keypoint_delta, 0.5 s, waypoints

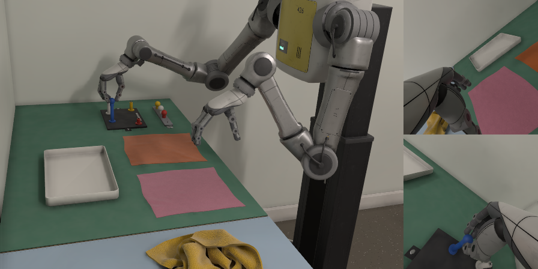R -330 570 1756, 0 100 0, -95 0 -32, 18, tips 16 33 134, 26 66 136, 6 67 136, -11 59 131. L 67 487 1200, 0 100 0, 95 0 31, 104, tips 9 10 133, 25 -112 135, 6 -113 135, -11 -113 131. Base. Camera 1477, 2 37 93, 100 -5 0

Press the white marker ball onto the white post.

R514469510510499502489499495t499493500i500508500m500508499r500511500 L500500500501501499501500499 B500500500
